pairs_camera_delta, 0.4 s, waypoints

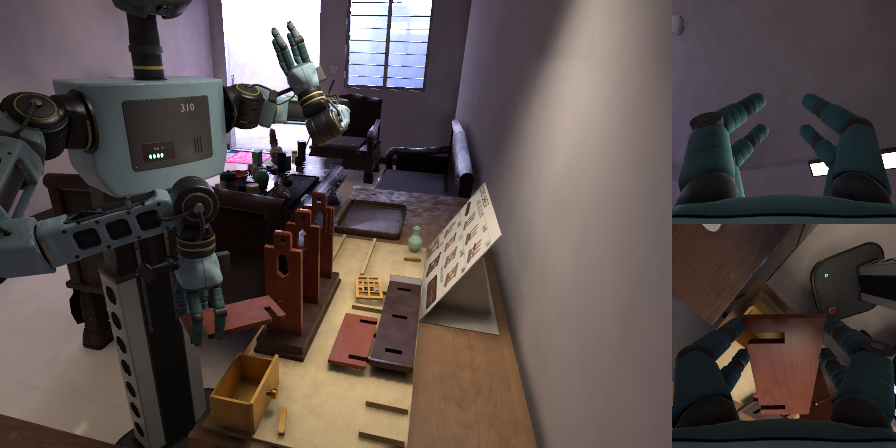R -237 170 715, -7 94 34, -54 -32 78, 74, tips 19 -45 131, 19 45 131, -19 45 132, -19 -45 132. L -117 -421 919, -41 -91 -7, 12 2 -99, 35, tips 19 25 131, 19 -26 131, -19 -25 131, -19 25 131. Base. Camera 628, 3 -92 -39

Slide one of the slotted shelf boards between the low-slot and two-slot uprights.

R: position x=-43 y=+0 z=+48 rotation rx=+1.5 ry=-25.9 rz=-3.1 grip=-15 thumb thumb_x=+0 thumb_y=+18 thumb_z=-1 index index_x=+0 index_y=-28 index_z=-3 middle middle_x=+0 middle_y=-27 middle_z=-3 ring ring_x=+0 ring_y=+27 ring_z=-3 | L: position x=+32 y=+60 z=-16 rotation rx=+3.8 ry=-13.1 rz=+28.0 grip=+1 thumb thumb_x=+0 thumb_y=+0 thumb_z=+0 index index_x=+0 index_y=+0 index_z=+0 middle middle_x=+0 middle_y=+0 middle_z=+0 ring ring_x=+0 ring_y=+0 ring_z=+0 | base forward=+0 left=+0 turn_left=+0.0
